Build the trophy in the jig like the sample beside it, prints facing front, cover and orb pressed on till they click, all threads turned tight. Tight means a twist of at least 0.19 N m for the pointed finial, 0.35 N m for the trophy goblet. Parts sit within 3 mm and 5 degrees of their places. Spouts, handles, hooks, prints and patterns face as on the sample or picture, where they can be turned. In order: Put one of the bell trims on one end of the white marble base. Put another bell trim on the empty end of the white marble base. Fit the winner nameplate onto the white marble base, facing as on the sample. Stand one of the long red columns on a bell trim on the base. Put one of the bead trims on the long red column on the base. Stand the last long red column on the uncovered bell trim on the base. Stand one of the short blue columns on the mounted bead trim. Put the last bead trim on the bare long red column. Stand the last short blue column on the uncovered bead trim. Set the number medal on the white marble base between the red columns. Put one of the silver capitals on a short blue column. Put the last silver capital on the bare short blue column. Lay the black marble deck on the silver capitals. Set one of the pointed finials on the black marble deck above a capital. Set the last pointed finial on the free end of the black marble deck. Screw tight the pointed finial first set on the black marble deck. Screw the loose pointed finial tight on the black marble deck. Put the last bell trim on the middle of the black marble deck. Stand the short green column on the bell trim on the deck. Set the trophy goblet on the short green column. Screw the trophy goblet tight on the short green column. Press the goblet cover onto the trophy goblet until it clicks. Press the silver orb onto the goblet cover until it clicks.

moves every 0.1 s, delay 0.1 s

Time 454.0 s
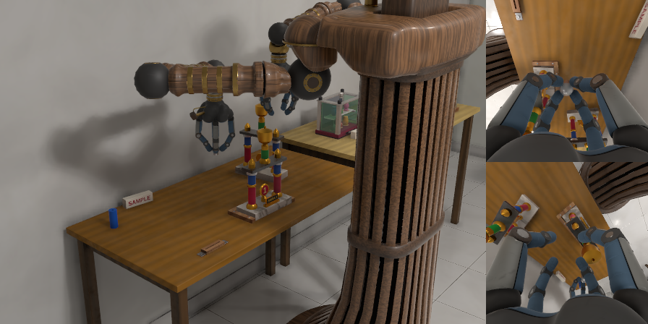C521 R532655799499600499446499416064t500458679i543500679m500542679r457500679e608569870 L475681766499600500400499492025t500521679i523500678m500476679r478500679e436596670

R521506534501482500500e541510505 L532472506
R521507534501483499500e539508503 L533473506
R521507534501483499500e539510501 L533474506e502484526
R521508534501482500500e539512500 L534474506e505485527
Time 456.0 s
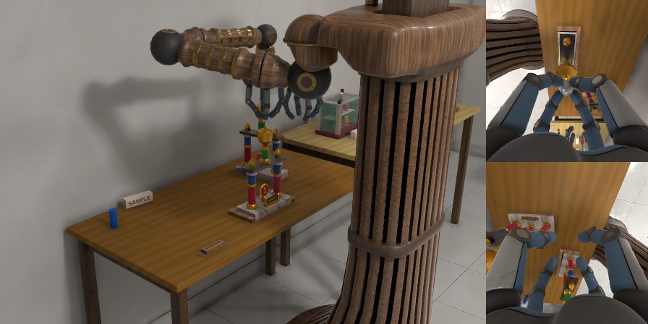C521 R559675846500600500524500403064t500458679i543500679m500542679r457500679e660588869 L519653776500600500400500492024t500521679i523500678m500477679r478500679e443579705

R499499497 L499500497
hold
hold
hold
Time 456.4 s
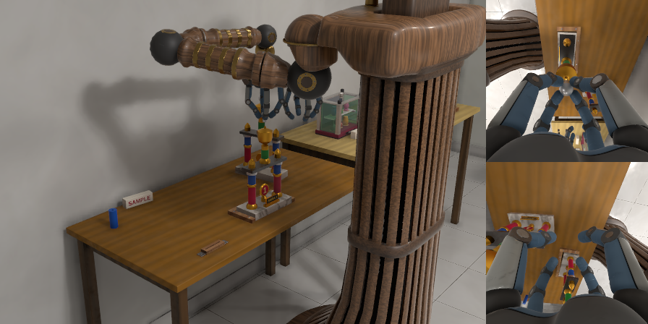C521 R559675846500600500524500403064t500458679i543500679m500542679r457500679e659588869 L518653775500600500400500492024t500521679i523500678m500477679r478500679e443580704

L501502499
L501505498
L500507498499500500500
L500508498
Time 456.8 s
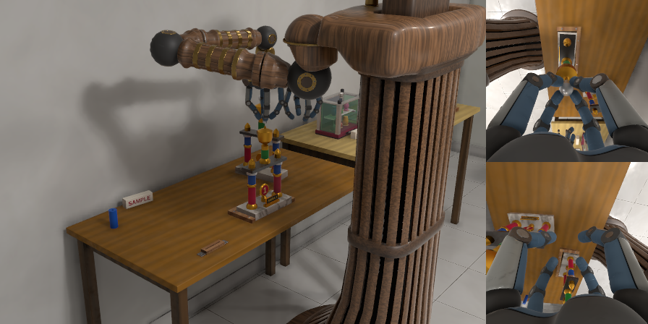C521 R559675846500600500524500403064t500458679i543500679m500542679r457500679e659588869 L519655775500600500400500492024t500521679i523500678m500477679r478500679e443580705

L501507498
L501506498
L500505498
L500504499
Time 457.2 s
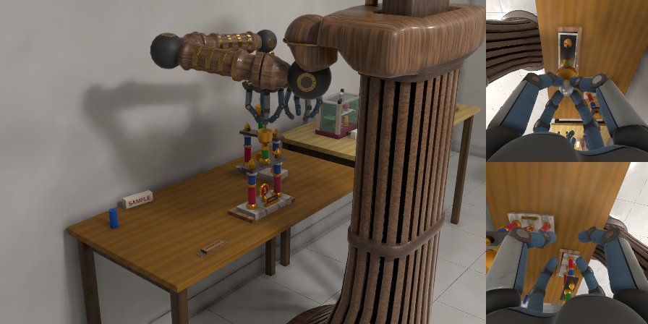C521 R559675846500600500524500403064t500458679i543500679m500542679r457500679e659588869 L519658775500600499400500492024t500521679i523500678m500477679r478500679e443582706

hold
hold
L500499498
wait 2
L500500498
L500501499
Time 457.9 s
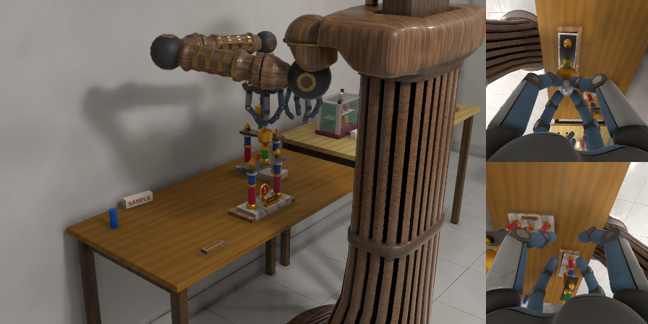C521 R559675846500600500524500403064t500458679i543500679m500542679r457500679e659588869 L519659775500600499400500492024t500521679i523500678m500477679r478500679e442583706

L500501499
hold
hold
Lt501493497i493500497m499509496r507501497
Lt501485491i480500489m499521488r520501489
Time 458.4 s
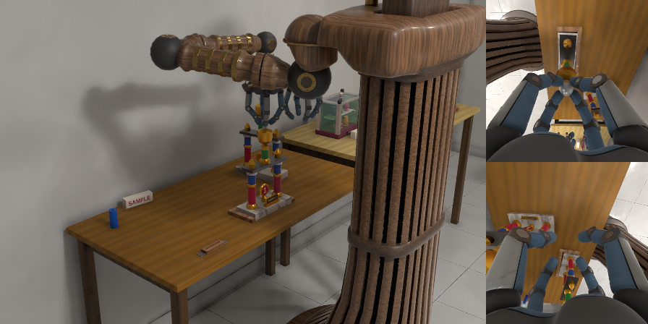C521 R559675846500600500524500403064t500458679i543500679m500542679r457500679e659588869 L518660775500600499400500492024t500521679i523500678m500477679r478500679e442584706

L500500498t501475484i467500478m499534477r533501478
L500501498t501471480i462500473m500540471r539501472
L501503498
L501504499
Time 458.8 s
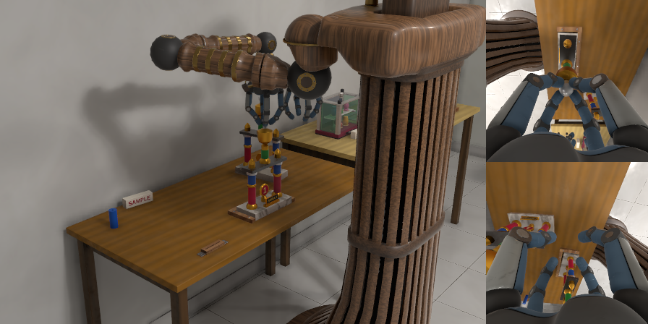C521 R559675846500600500524500403064t500458679i543500679m500542679r457500679e659588869 L518660775500600499400500492021t500519678i521500677m500478678r480500678e442584706

L500504499t501473482m499539472
L500506498
R500499499 L500507498
L500507498i463500473r538500472
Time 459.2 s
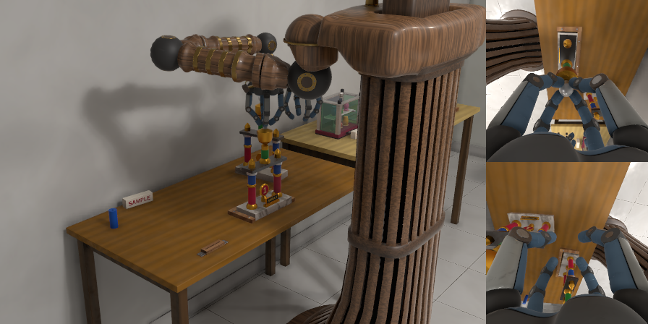C521 R559675846500600500524500403064t500458679i543500679m500542679r457500679e659588869 L518660775500600499400500492021t500519678i521500677m500478677r480500677e442584706

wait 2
L501504498
L501502498
L501500498
L501498498e501497501
hold
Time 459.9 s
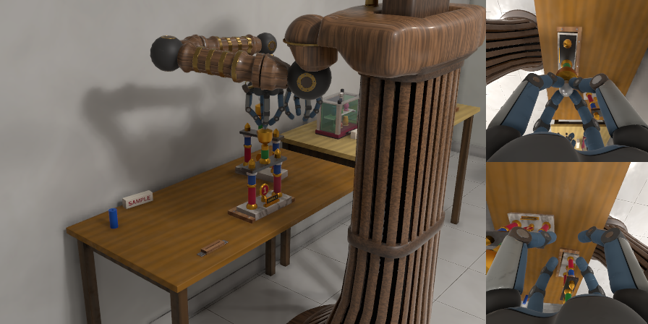C521 R559675846500600500524500403064t500458679i543500679m500542679r457500679e659588869 L518661775500600499400500492021t500519678i521500677m501478677r480499677e442584706

hold
L501499498500500500500t500479487i470500481m500530481r530500480
Lt500493496i489500495m500511495r511500495
L500500499t500501500i501500500m500499500r499500500
Lt500501500m500499500
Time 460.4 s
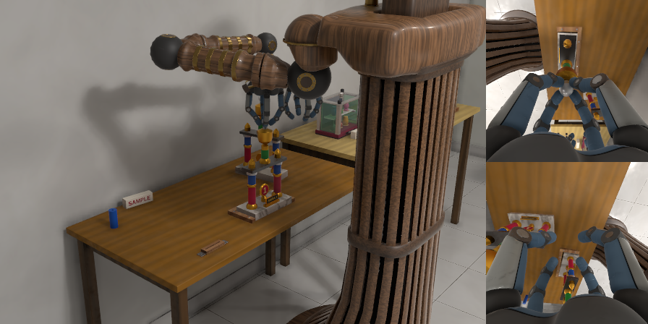C521 R559675846500600500524500403064t500458679i543500679m500542679r457500679e659588869 L519660775499600499400499492023t500520678i522500678m501478678r479500678e442583706

Lt500501499i501500499m500498499r499500499
L500499498t500502499i501500499m500498499r498500499
L500494498t500506500i504500500m500496500r495500500
L500487498t500507501i506500501m500495501r494500501
L500479498t500505501
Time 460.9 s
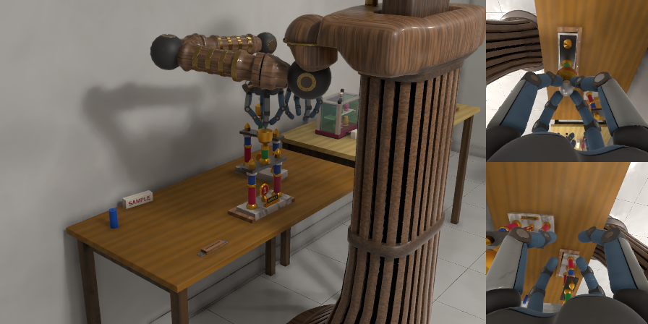C521 R559675846500600500524500403064t500458679i543500679m500542679r457500679e659588869 L518660775500600499400500492029t500523678i524500677m501474677r476500677e443583706

L499475497i502500501m499499501
L492478492500501500500e498488487
L483484486500502500500e494492476
L472491477500502500500e490500462
